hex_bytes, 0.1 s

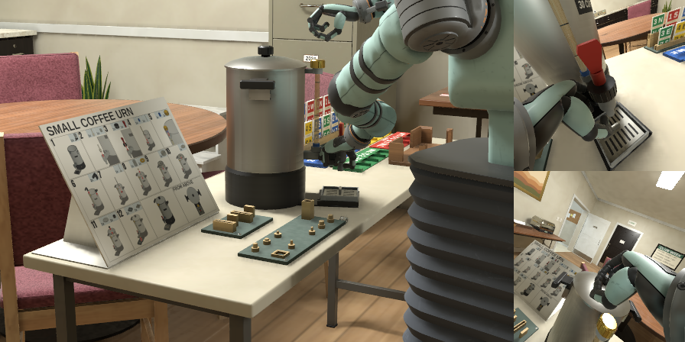R 134 145 1865, -55 79 -26, -83 -49 28, 0, tips 14 33 89, 17 43 91, 6 37 57. L 198 462 1899, 12 88 46, 96 2 -29, 13, tips 14 -22 91, 14 -57 91, 5 -37 62. Base. Camera 548, 0 24 97, 100 0 0

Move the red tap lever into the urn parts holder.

800800800800800800FFF800800800800800800800800800800800800800800800D628008008008008008008008008008017DC80C
